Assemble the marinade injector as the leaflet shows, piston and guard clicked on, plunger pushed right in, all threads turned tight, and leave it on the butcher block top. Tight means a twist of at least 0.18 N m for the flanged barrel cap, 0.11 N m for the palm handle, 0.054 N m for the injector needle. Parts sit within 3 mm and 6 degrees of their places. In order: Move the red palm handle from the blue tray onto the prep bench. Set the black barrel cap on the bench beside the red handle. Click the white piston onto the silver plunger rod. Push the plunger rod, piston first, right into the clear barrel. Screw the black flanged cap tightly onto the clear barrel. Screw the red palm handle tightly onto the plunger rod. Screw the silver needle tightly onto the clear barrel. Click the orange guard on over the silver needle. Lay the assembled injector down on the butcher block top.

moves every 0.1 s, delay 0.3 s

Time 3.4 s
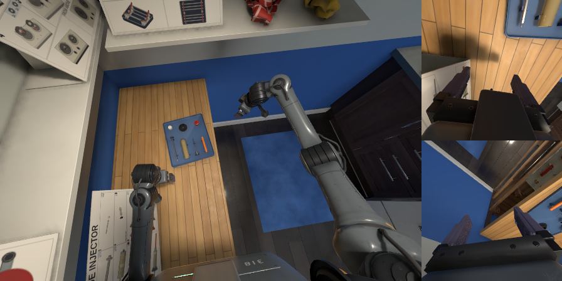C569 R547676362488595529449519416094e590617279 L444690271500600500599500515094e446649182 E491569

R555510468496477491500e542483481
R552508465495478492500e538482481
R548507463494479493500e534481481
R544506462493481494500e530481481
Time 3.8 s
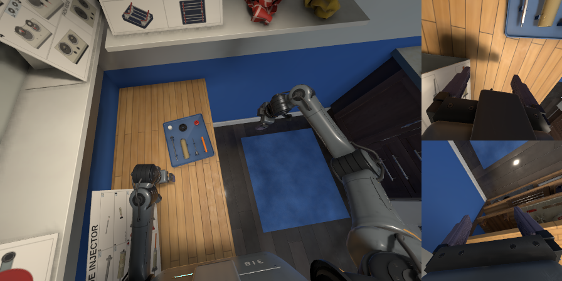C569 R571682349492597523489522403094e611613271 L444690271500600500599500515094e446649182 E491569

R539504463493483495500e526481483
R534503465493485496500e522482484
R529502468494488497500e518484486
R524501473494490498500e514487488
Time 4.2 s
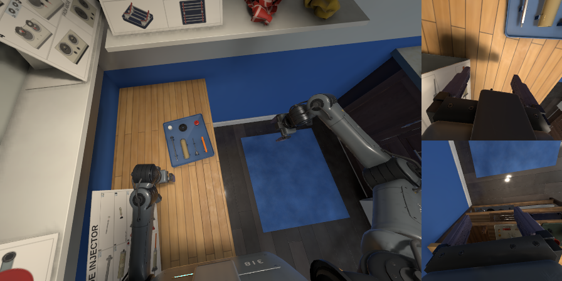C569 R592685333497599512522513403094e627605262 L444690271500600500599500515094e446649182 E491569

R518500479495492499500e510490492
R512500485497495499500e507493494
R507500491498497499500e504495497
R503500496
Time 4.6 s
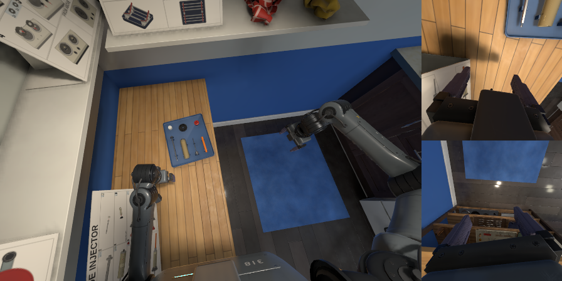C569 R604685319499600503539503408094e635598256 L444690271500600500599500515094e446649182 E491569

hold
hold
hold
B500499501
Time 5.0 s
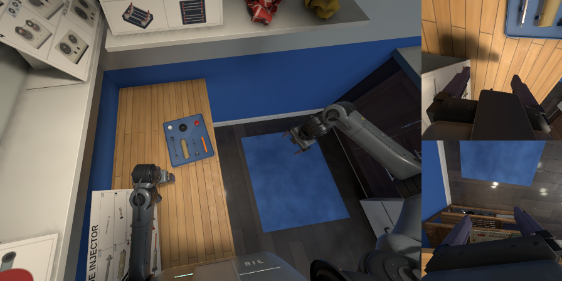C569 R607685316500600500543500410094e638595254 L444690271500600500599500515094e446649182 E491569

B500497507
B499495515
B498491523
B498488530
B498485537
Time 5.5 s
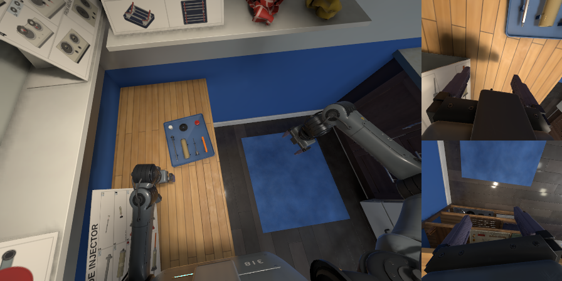C569 R607685316500600500543500410094e637595254 L444690271500600500599500515094e446649182 E491569

B497482545
B497479552
B497477557
B497475562
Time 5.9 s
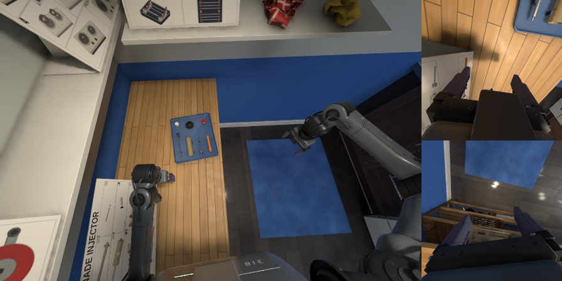C569 R607685316500600500543500410094e637595252 L444690271500600500599500515094e445649183 E491569

B496473568
B496471572
R500500500 B496470575
B497469578
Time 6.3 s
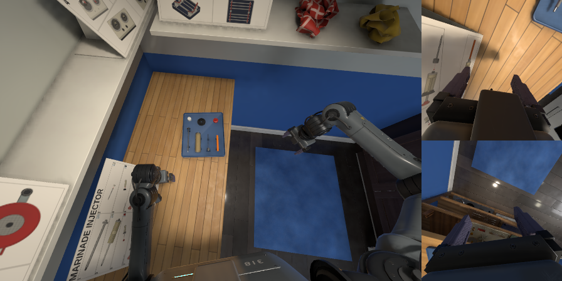C569 R607685316500600500543500410094e637595250 L444690271500600500599500515094e445649183 E491569

B497468580
B496467580
B496467581
B496468580
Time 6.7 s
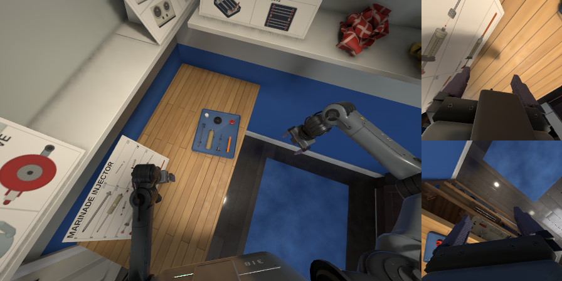C569 R607685316500600500543500410094e637595250 L444690271500600500599500515094e444649184 E491569

B497469579
B497469577
B496470574
B496472570
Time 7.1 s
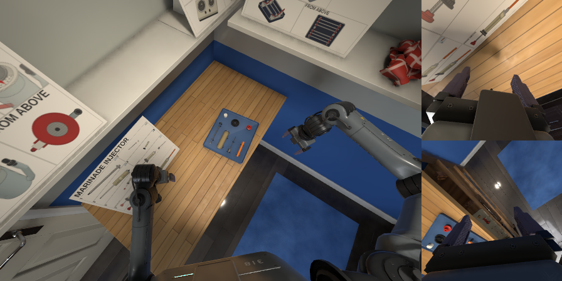C569 R607685316500600500543500410094e637595250 L444690271500600500599500515094e444649184 E491569

B497474566
B497476561
B497478555
B497480549
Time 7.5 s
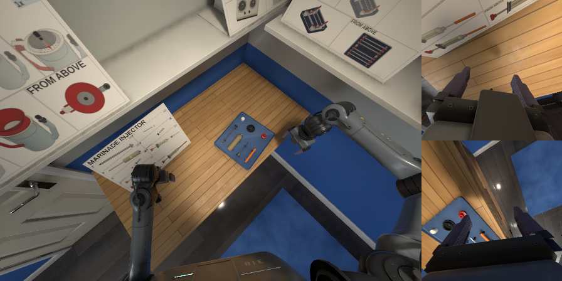C569 R607685316500600500543500410094e637595254 L444690271500600500599500515094e446649182 E491569

B497483543
B498486535
B498489527
B499492520
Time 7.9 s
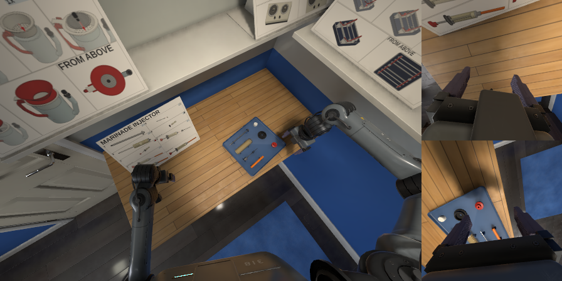C569 R607685316500600500543500410094e637595252 L444690271500600500599500515094e445649183 E491569

B499496512
hold
hold
hold
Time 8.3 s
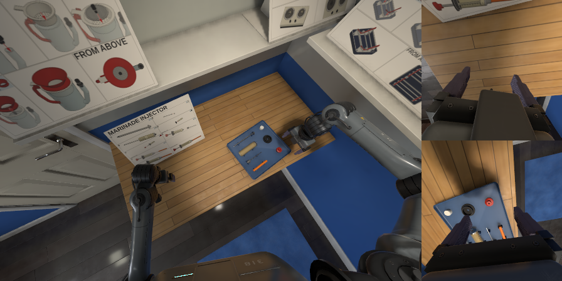C569 R607685316500600500543500410094e637595253 L444690271500600500599500515094e446649182 E491569

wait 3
L502499503501501500500
L506498510503503500500
L511497519506505501500
L518495528510507501500
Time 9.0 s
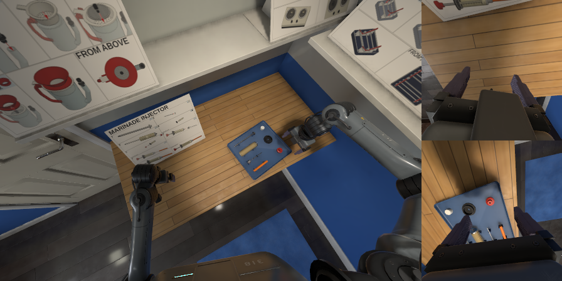C569 R607685316500600500543500410094e637595254 L444690271500600500599500515094e446649182 E491569

L525492536513510501500
L533490541515513501500
L541487545518515501500
L550484545520517499500
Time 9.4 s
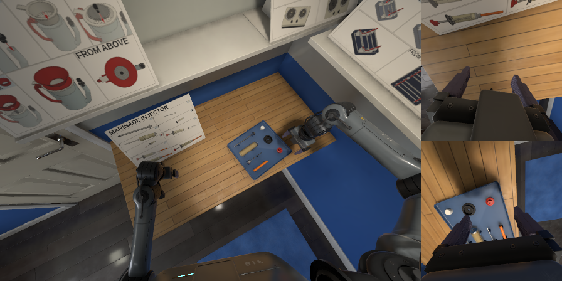C569 R607685316500600500543500410094e637595254 L451688281499599512600500505094e443650187 E491569

L560482542520520498500
L569481536521522497500e486498529
L574483527521522493500e482496529
L576488517518517487500e483495527
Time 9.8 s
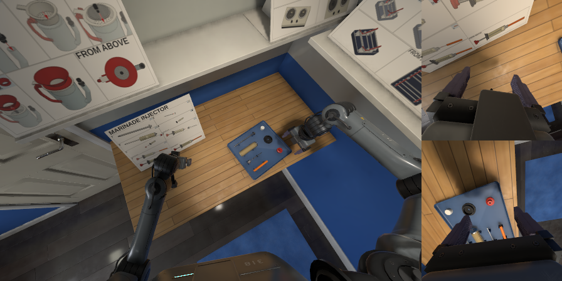C569 R607685316500600500543500410094e637595254 L467683298503594534599502485094e439650195 E491569

L571492509513509480500e486495523
L561496504508500472500e487495518
L551498502503494467500e488495514
L542498500498492465500e488495513
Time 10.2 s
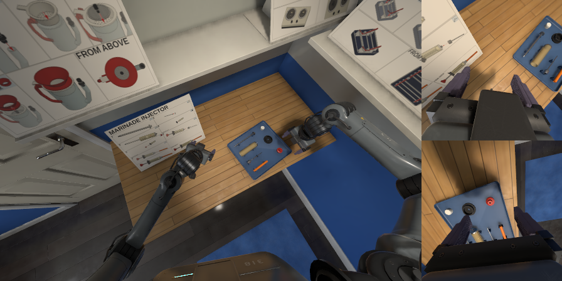C569 R607685316500600500543500410094e637595254 L499676311525579556590502457094e431649208 E491569

L536497497495493464500e488494513
L530498494493495465500e488494512
L525499492492497466500e489494512
L519499490491499468500e489493511
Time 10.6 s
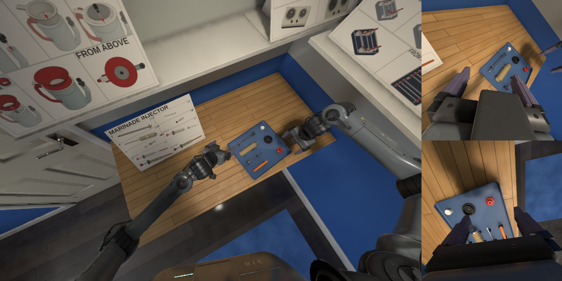C569 R607685316500600500543500410094e637595254 L522675312553557563585463462094e426647216 E491569

L514499487489501470500e489493510
L509500486489503473500e490494510
L505501485489504476500e490494509
L502500485490505479500e492494508
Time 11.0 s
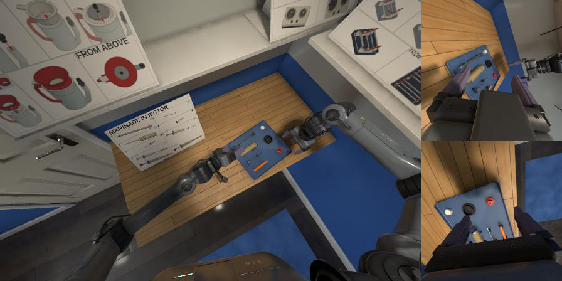C569 R607685316500600500543500410094e637595254 L533675308572532561557422474094e422644221 E491569

L500500486491505482500e493495507
L499501487491505486500e494496506
L498501489492505488500e495496505
L497501491494505491500e496497504
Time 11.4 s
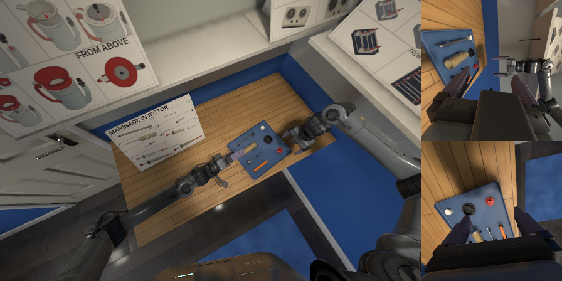C569 R607685316500600500543500410094e637595254 L536674302584513552523404487094e418641225 E491569

L498500493496504494500e497498503
L499500496497502496500e499498502
hold
hold
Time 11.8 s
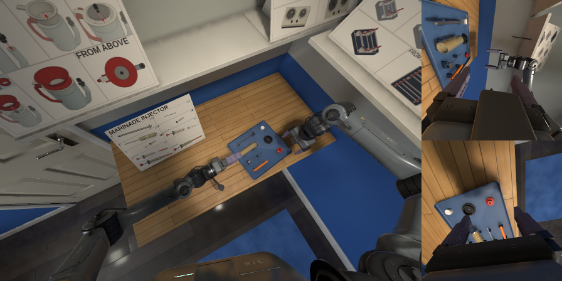C569 R607685316500600500543500410094e637595254 L535675297589502545504400498094e415639227 E491569

L500500500
hold
R500500500500500500460
R498509502500500500460
R496522505500499500460e493506508
R496530505e491508509
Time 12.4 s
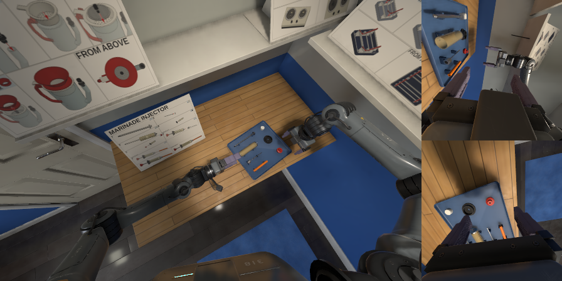C569 R607685316500600500543500410094e637595254 L535675296590500543500400500094e415639228 E491569

R498529503500499500460
R500522500500500500468
R500513500
R500506500
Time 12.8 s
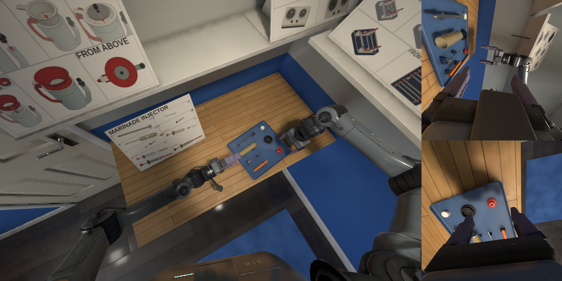C569 R605694318500600500544500410074e635598257 L535675296590500543500400500094e415639228 E491569

hold
hold
hold
R500517499
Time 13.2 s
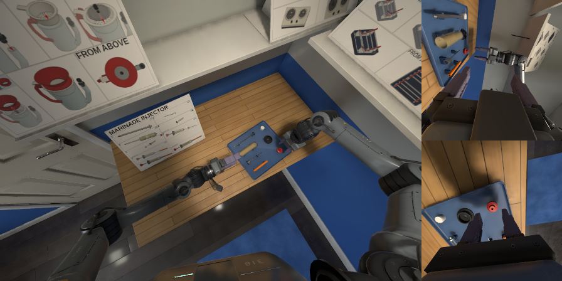C569 R605700318500600500544500410042e633601257 L535675296590500543500400500094e415639228 E491569

R500532498
R499531498
R500521500
R500510501
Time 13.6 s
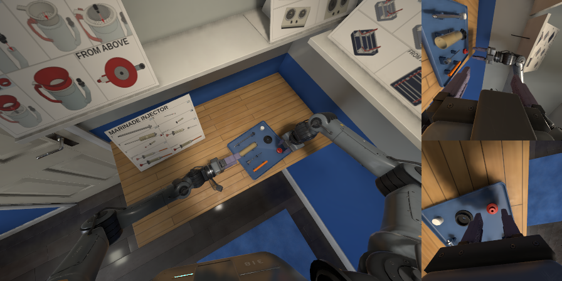C569 R605706317500600500544500410042e632602257 L535675296590500543500400500094e415639228 E491569

hold
R500500500
R500500500500500500471
hold
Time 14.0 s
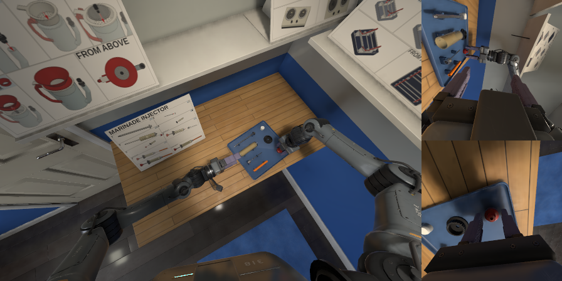C569 R605713317500600500544500410042e629607258 L535675296590500543500400500094e415639228 E491569

hold
hold
hold
hold
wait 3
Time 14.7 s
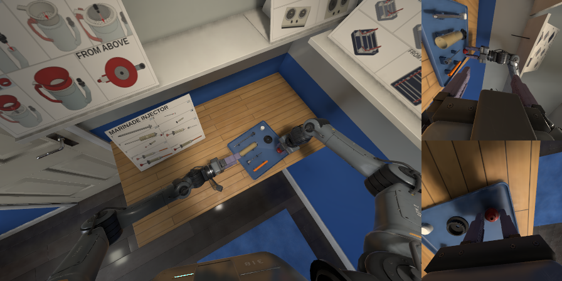C569 R605713317500600500544500410030e629607258 L535675296590500543500400500094e415639228 E491569

hold
R500500499500500500494
hold
hold
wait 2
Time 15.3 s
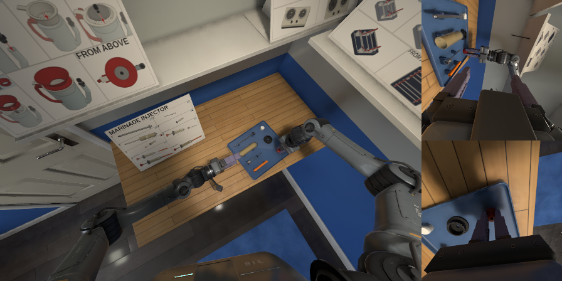C569 R605713317500600500544500410017e629607258 L535675296590500543500400500094e415639228 E491569

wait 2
R499481500499500502500 L498501499500500500460
R499463500498500505500 L497501499500499500460
R499461500495500510500 L498500500500499500460
R496467498492500515500 L499500500500500500462
R493469497491500517500
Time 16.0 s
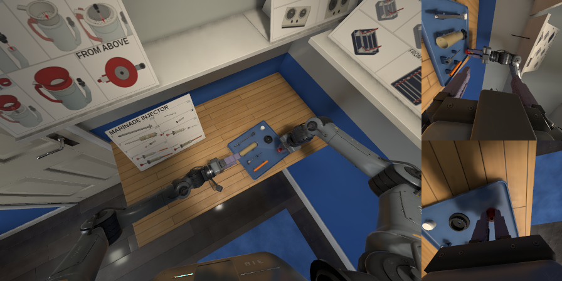C569 R605708317498600499544500410017e630605258 L534675295590500543500400500094e415639228 E491569

R491470497492500516500e502486508
R485472495492500516500e501485511
R480475494492499517500e499487511
R475480493492500517500e497490511
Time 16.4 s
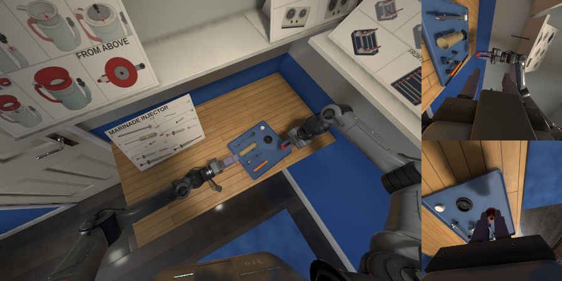C569 R603693316476596489544500410017e633599258 L534675296590500544500400500052e414639227 E491569

R472484492491500516500e494493511
R469488491492500516500e493498512
R468492491492500516500e491500511
R469495491492500516500e489502513
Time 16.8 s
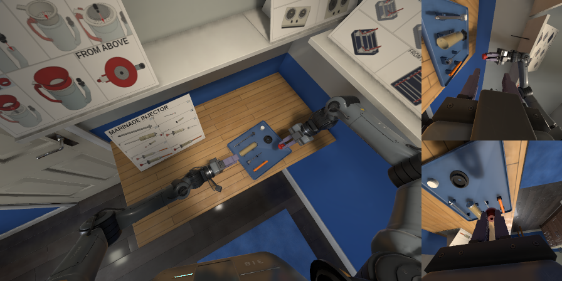C569 R593682313453586477544500410017e633593262 L534675296590500544500400500052e414639227 E491569

R469496492492500517500e487504513
R468497491492500517500e486504513
R469497491492500516500e485505513
R469497492492500516500e484505513
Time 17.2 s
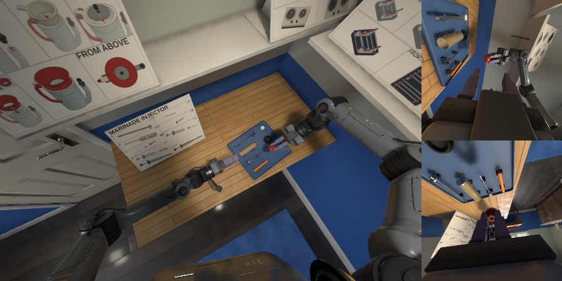C569 R579679309434568468544500410017e629593267 L534675296590500544500400500052e414639227 E491569

R469497492492500516500e483507512
R470496491492500516500e481511511
R471496491492500516500e478514510
R470497492492500516500
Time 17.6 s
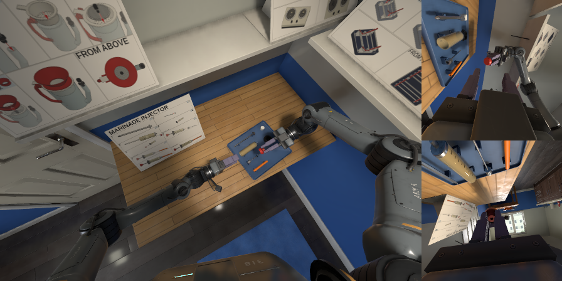C569 R565678306420545461544500410017e623595273 L534675295590500544500400500052e414639227 E491569

R470497493492500516500
R473497493493500515500 L500500499
R478497494494500513500
R485498496495501508500
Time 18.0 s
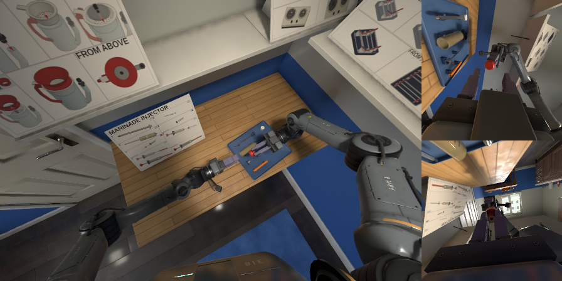C569 R552676302412519456544500410017e613600278 L534675296590500544500400500052e414639227 E491569

R492499498497501504500
R497500499499500502500
hold
hold
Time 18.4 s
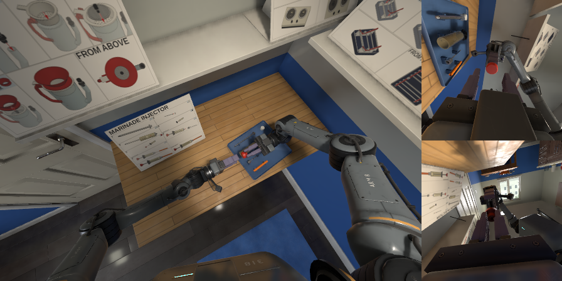C569 R543675300410501456544500410017e604606280 L534675295590500544500400500052e414639227 E491569

hold
L514500507
L526499514500499500500
L525498513
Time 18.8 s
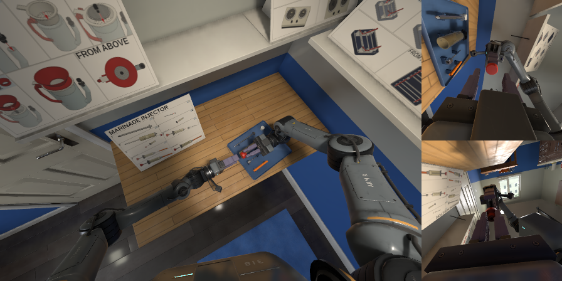C569 R543675300410500456544500410017e604607281 L534675295590500544500400500052e414639227 E491569

L515500508
L506501504
hold
L500500500
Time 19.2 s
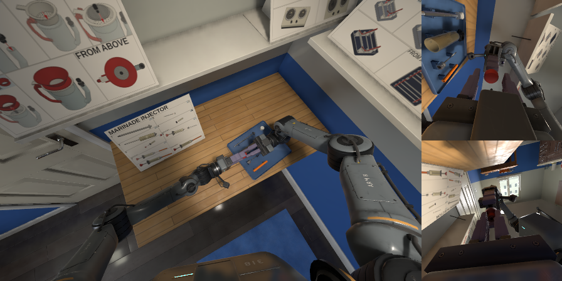C569 R543675300410500456544500410017e604607281 L543675300590500544500400500052e422641230 E491569

L500500500500500500460
L500499500500500500460
L500499500500500500460
L500500500500500500460
L500500500500500500467
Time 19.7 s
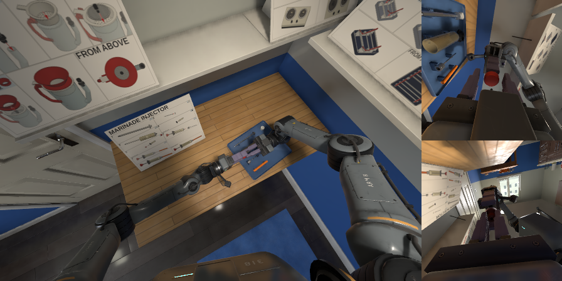C569 R543675300410500456544500410017e604607281 L544675300590500545500400500052e424641231 E491569

hold
L500500500
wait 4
R500500500500500500525
hold
hold
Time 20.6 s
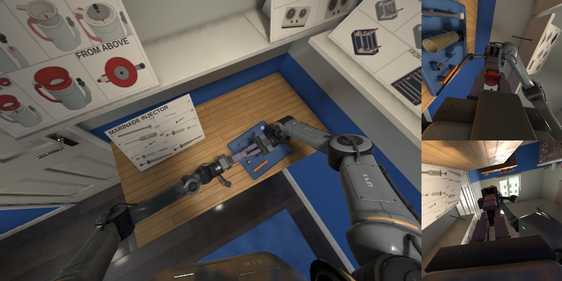C569 R543675300410500456544500410017e604607281 L544675300590500545500400500030e424641231 E491569

hold
hold
hold
hold
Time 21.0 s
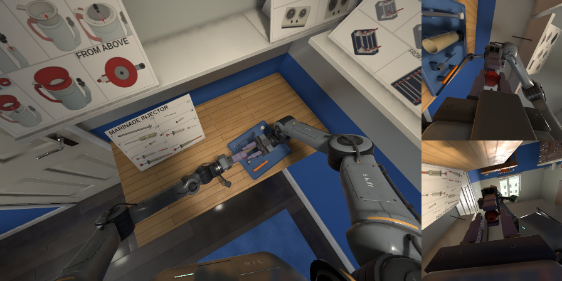C569 R543675300410500456544500410042e604607281 L544675300590500545500400500030e424641231 E491569

hold
R513501507502500496521 L490503493500500505500
R525503513504500492500 L480506486500500510500
R525505514506500488500 L482509486500501514500e473489502
R520507512508500485500 L491510488500502517500
R519507513508500484500 L495511491499502519500
